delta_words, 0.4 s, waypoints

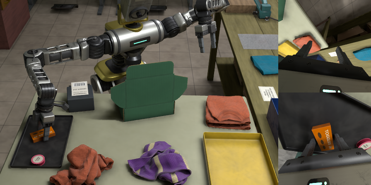R -408 1096 1263, -18 98 -10, 50 0 -86, 65. L 339 914 1686, 17 94 -30, 71 9 70, 80. Base. Camera 1916, 0 57 82, 100 0 0

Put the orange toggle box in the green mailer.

R right 0 close 6 B500500500
